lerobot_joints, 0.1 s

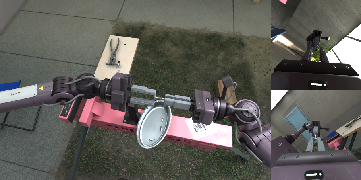R joints -40 111 17 112 38 55 -47, 449 -142 369, 0 100 0, 85 0 -53, 12. L joints 87 49 -95 115 4 25 31, 449 -90 368, -1 -100 0, 60 0 80, 25. Torso joints 716. Camera 191 -131 878, 47 16 -87, 22 -97 -6
{"right_j1.pos": -39.6, "right_j2.pos": 111.4, "right_j3.pos": 16.8, "right_j4.pos": 112.0, "right_j5.pos": 38.3, "right_j6.pos": 55.4, "right_j7.pos": -46.9, "right_grip.pos": 11, "left_j1.pos": 86.7, "left_j2.pos": 49.0, "left_j3.pos": -94.8, "left_j4.pos": 114.7, "left_j5.pos": 3.7, "left_j6.pos": 24.7, "left_j7.pos": 31.0, "left_grip.pos": 23, "t1.pos": 716.4}

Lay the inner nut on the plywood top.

{"right_j1.pos": -41.3, "right_j2.pos": 108.7, "right_j3.pos": 20.8, "right_j4.pos": 112.5, "right_j5.pos": 32.6, "right_j6.pos": 56.2, "right_j7.pos": -20.9, "right_grip.pos": 0, "left_j1.pos": 90.7, "left_j2.pos": 48.5, "left_j3.pos": -100.0, "left_j4.pos": 114.5, "left_j5.pos": 7.3, "left_j6.pos": 24.6, "left_j7.pos": 3.4, "left_grip.pos": 23, "t1.pos": 718.1}
